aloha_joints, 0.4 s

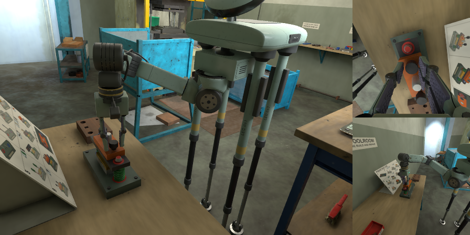R joints 53 107 -71 101 -69 104 -11, 692 4 144, 0 0 -100, 90 -44 0, 32. Torso joints 615. Base. Camera 1000 522 523, -67 -60 -44, -69 72 7
[0.928, 1.869, -1.247, 1.759, -1.207, 1.816, -0.187, 0.27, 0.615, 0.000, 0.000, 0.000]

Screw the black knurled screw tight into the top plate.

[0.926, 1.867, -1.246, 1.759, -1.208, 1.819, -1.165, 0.27, 0.615, 0.000, 0.000, 0.000]
